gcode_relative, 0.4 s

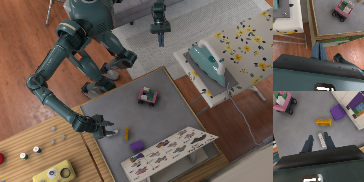R 472 -501 88, 47 44 -76, 68 -73 0, 38. L 453 71 129, 42 -50 -75, -77 -63 -1, 3. Base. Camera 779 -800 1391, -21 38 -90, 86 51 1

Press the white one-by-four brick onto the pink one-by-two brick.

T1 G91 G1 X-2.0 Y-5.3 Z-16.8 A0.0 B-0.1 C7.7 S37.1
T2 G91 G1 X0.0 Y0.0 Z0.0 A0.0 B0.0 C0.0 S6.5
